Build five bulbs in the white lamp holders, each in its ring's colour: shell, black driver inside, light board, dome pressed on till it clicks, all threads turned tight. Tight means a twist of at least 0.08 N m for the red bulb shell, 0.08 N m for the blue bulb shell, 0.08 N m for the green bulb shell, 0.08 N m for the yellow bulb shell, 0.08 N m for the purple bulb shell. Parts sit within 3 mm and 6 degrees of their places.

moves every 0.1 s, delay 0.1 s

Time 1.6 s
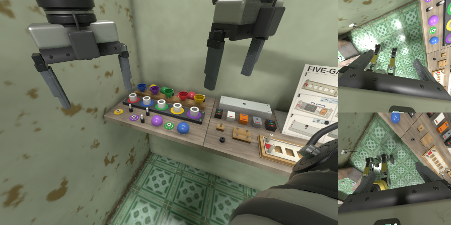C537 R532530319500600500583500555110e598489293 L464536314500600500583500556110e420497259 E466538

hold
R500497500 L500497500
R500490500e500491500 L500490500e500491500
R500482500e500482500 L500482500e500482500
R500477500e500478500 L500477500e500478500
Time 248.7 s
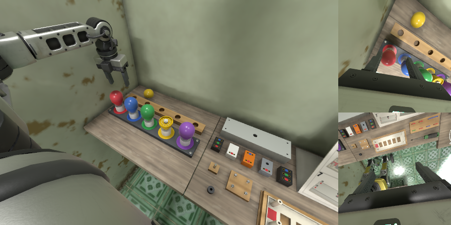C545 R595529237500600500583500445110e595486166 L447586383502600508597500476066e404530320 E533546

L530524532502494500500
L529528530502494500500
L528529529502494500500
L526528528503494499500
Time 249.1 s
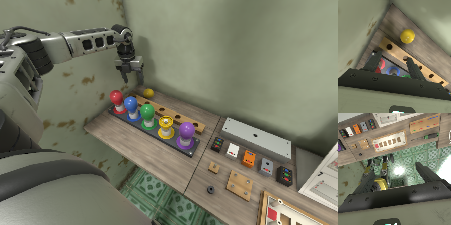C545 R595528237500600500583500445110e595486166 L461595397501599510599500485070e421533331 E533546

L521525524502495499500
L516522518502496500500
L510517511
L505511506501499500500
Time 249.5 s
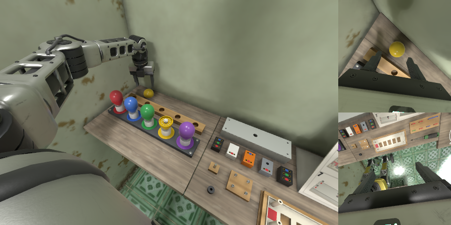C545 R595528237500600500583500445110e595486166 L470606407501599513600500493070e437538337 E533546

hold
L501501501
hold
hold
hold
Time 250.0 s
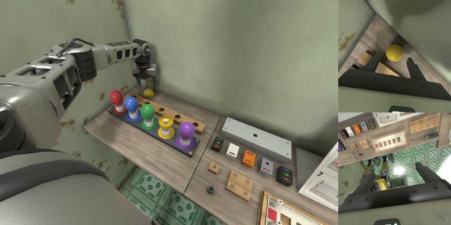C545 R595528237500600500583500445110e595486166 L472609408501599514600500494070e441540337 E533546

L500507500
L500515501
L500520501
L500521500
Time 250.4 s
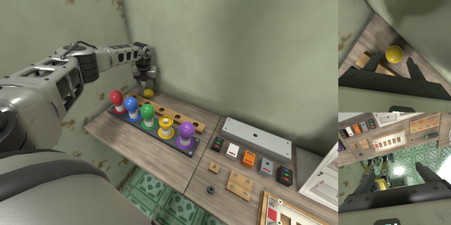C545 R595528237500600500583500445110e595486166 L471613409501599514600500494070e442541337 E533546

L500519500
L500515499
L500510500
L500506500
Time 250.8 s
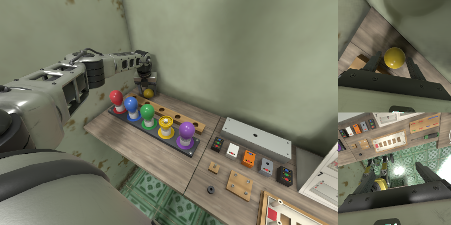C545 R595528237500600500583500445110e595486166 L471620409501599514600500494070e445545337 E533546

hold
hold
L499500500500500500477
hold
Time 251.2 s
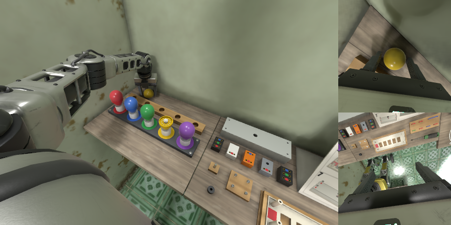C545 R595528237500600500583500445110e595486166 L472621409501599514600500494067e446546337 E533546

L500500500
hold
hold
hold
L501490499
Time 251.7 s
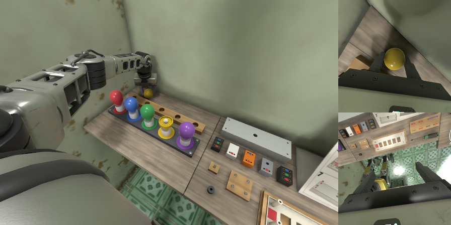C545 R595528237500600500583500445110e595486166 L471621409501599514600500494053e446546337 E533546

L502479495
L505470484
L510466473
L513467465
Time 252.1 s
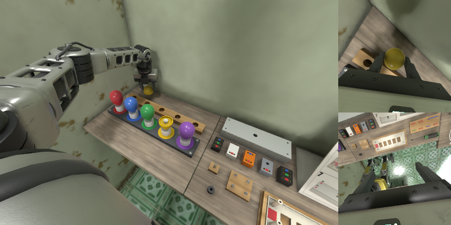C545 R595528237500600500583500445110e595486166 L473612404501599514600500494053e439542336 E533546

L515471460
L516474457
L516476456
L516478456e487489495
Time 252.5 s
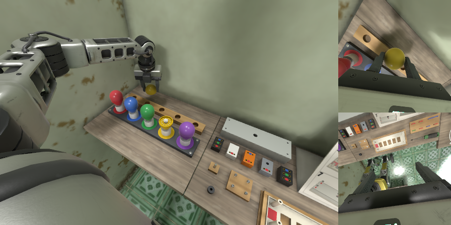C545 R595528237500600500583500445110e595486166 L480599386501599514600500493053e426535333 E533546

L517480456
L518481455
L518481455
L518483454
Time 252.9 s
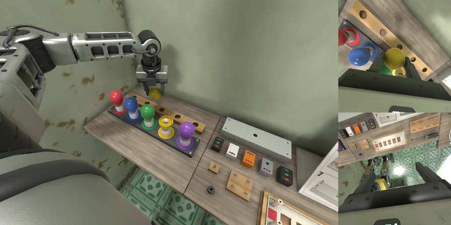C545 R595528237500600500583500445110e595486166 L487590367501599514600500494053e420531331 E533546

L518487453
L518495454
L517504457
L512515468
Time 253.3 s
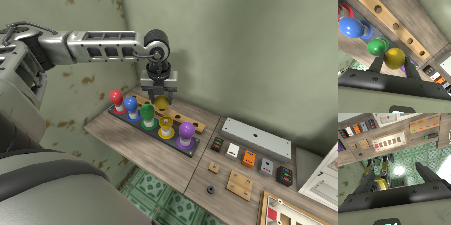C545 R595528237500600500583500445110e595486166 L494586347501599514600500494053e421530331 E533546

L507522480
L504520491e505504502
L502514497
L501506500
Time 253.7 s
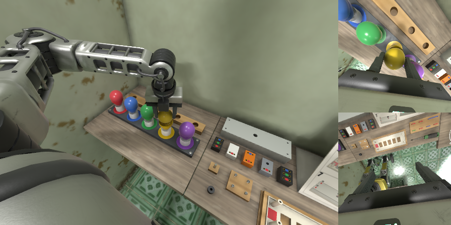C545 R595529237500600500583500445110e595486166 L497594339501599514600500494053e425533333 E533546

hold
hold
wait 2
L500505501500500500490
L499510501
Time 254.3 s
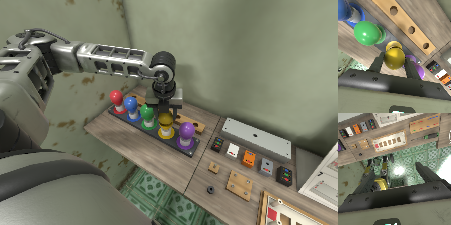C545 R595529237500600500583500445110e595486166 L497595339501599514600500494053e425533333 E533546

L500513501
L500513500
L500513500
L499516499
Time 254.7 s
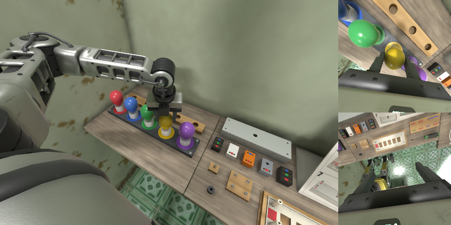C545 R595529237500600500583500445110e595486166 L497599340502599514600499494052e425534333 E533546

L499518499
L499519500
L498519499
hold
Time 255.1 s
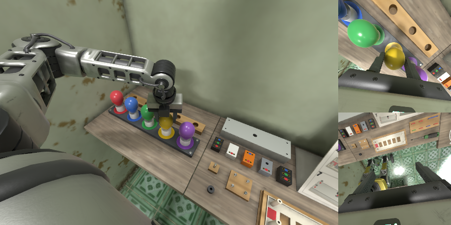C545 R595529237500600500583500445110e596486166 L498600341502599515600499494053e426535334 E533546

hold
L499513499
L499509499
L499504499
L499500499
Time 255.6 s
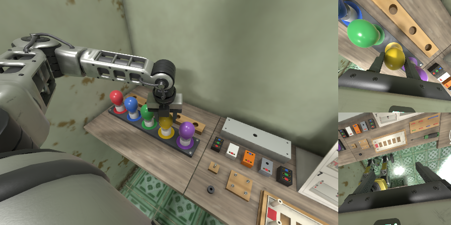C545 R595529237500600500583500445110e596486166 L498600340501599515600500494052e426535333 E533546

L499499499
hold
hold
L500500500500500500500
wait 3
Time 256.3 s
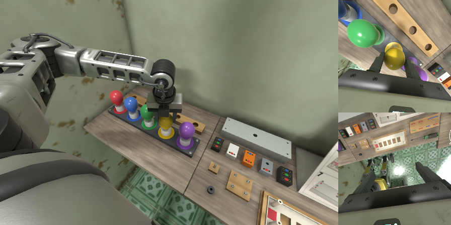C545 R595529237500600500583500445110e595486166 L497600340501599514600499493052e425535333 E533546

L500500500500500500514
hold
hold
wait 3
L499491500
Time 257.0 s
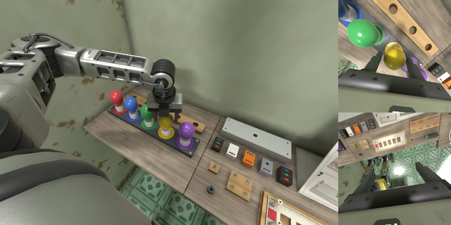C545 R595529237500600500583500445110e595486166 L497600340501599514600499493066e425535333 E533546

L499480500499499501500
L499470500
L500464500500500500500
L500466500
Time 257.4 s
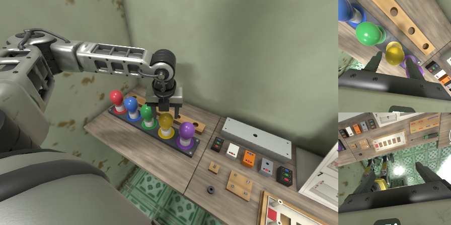C545 R595529237500600500583500445110e595486166 L497592340501599514600500494066e425532333 E533546

L500472500
L500481500
L500489500
L500495500
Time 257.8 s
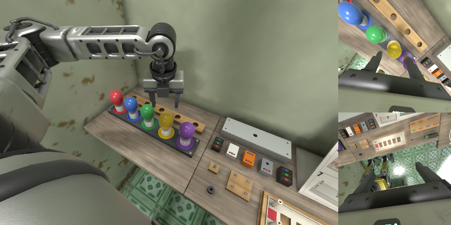C545 R595529237500600500583500445110e595486166 L497580340501599514600500494066e424528333 E533546

hold
hold
hold
hold
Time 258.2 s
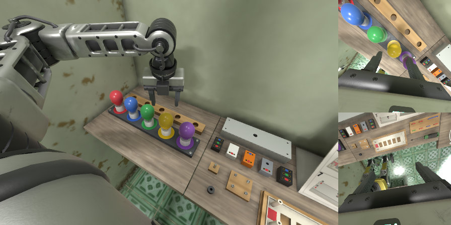C545 R595529237500600500583500445110e595486166 L497578340501599514600500494066e425528333 E533546

hold
hold
hold
hold
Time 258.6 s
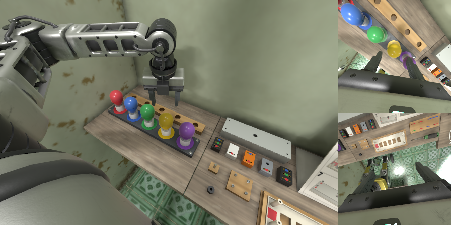C545 R595529237500600500583500445110e595486166 L497578340501599514600500494066e425528333 E533546

hold
hold
hold
hold
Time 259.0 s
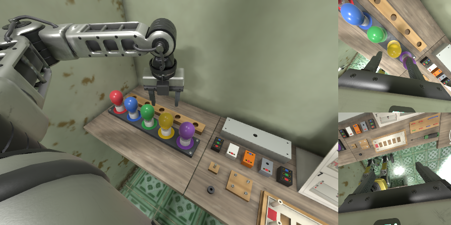C545 R595529237500600500583500445110e595486166 L497578340501599514600500494066e425528333 E533546

done
